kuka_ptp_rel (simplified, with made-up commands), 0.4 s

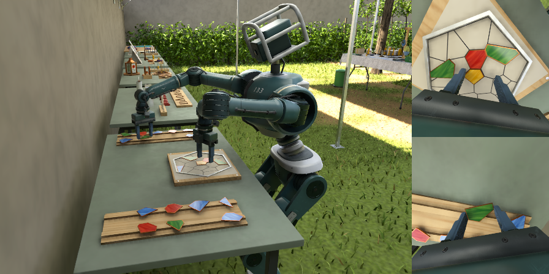R joints 101 42 -119 64 -73 74 -97, 573 -353 848, 0 0 -100, 91 42 0, 60. L joints 101 14 -108 115 -86 72 -53, 327 -1 848, 0 0 -100, -48 88 0, 64. Torso joints 320. Base. Camera 591 1256 1400, -20 -92 -34, -98 21 -1

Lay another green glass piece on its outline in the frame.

R: PTP_REL {A1 3.98, A2 0.02, A3 -1.14, A4 21.02, A5 -3.56, A6 -2.66, A7 24.72}
R: GRIP(50.0)
L: PTP_REL {A1 2.50, A2 16.94, A3 -4.69, A4 3.29, A5 -0.69, A6 -0.93, A7 17.71}
SET_torso({t1 0.9})
